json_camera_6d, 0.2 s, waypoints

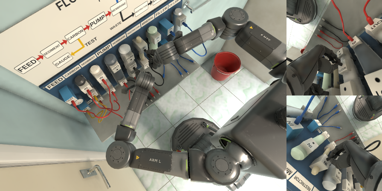R 29 -218 800, -64 -44 63, 48 41 78, 3, tips 15 38 123, 25 56 125, 6 57 126, -10 41 65, -21 40 58. L -33 -134 865, -32 -71 63, -34 -54 -77, 5, tips 14 -37 124, 24 -58 126, 6 -55 124, -10 -40 64, -21 -39 58. Base. Camera 972, -11 -36 -92
{"right": {"position": [0.029, -0.218, 0.800], "rotation": [0.594, -0.803, 0.048, 0.485, 0.405, 0.775], "gripper": 0.003, "thumb": [0.015, 0.038, 0.123], "index": [0.025, 0.056, 0.125], "middle": [0.006, 0.057, 0.126], "ring": [-0.010, 0.041, 0.065], "little": [-0.021, 0.040, 0.058]}, "left": {"position": [-0.033, -0.134, 0.865], "rotation": [-0.885, 0.460, 0.067, -0.337, -0.536, -0.774], "gripper": 0.005, "thumb": [0.014, -0.037, 0.124], "index": [0.024, -0.058, 0.126], "middle": [0.006, -0.055, 0.124], "ring": [-0.010, -0.040, 0.064], "little": [-0.021, -0.039, 0.058]}, "base": [0.000, 0.000, 0.000]}

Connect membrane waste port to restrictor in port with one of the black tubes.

{"right": {"position": [0.029, -0.218, 0.800], "rotation": [0.583, -0.811, 0.044, 0.491, 0.395, 0.776], "gripper": 0.026, "thumb": [0.015, 0.027, 0.124], "index": [0.024, 0.067, 0.125], "middle": [0.007, 0.067, 0.125], "ring": [-0.010, 0.040, 0.066], "little": [-0.021, 0.039, 0.060]}, "left": {"position": [-0.034, -0.135, 0.866], "rotation": [-0.890, 0.451, 0.064, -0.327, -0.535, -0.779], "gripper": 0.025, "thumb": [0.015, -0.027, 0.124], "index": [0.024, -0.067, 0.125], "middle": [0.006, -0.066, 0.125], "ring": [-0.010, -0.041, 0.066], "little": [-0.021, -0.039, 0.059]}, "base": [0.000, 0.000, 0.000]}
